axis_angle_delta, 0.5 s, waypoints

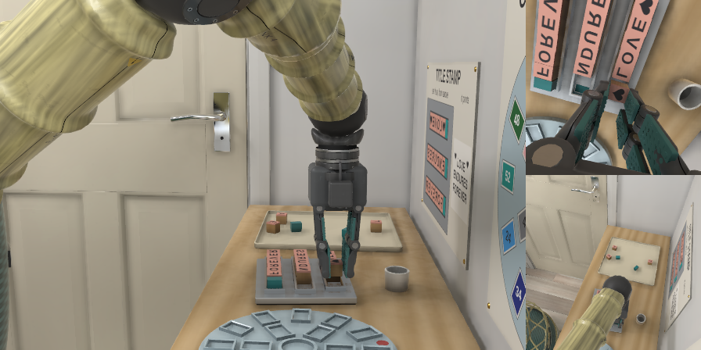R 634 -295 857, -1 -2 -100, 89 -45 0, 21. Camera 148 -1005 1150, 45 87 -18, 89 -46 -1

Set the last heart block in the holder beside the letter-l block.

position: 0.2 0.4 -1.6; rotation: 0.61 -0.69 -0.39 0.1; gripper: 1.8
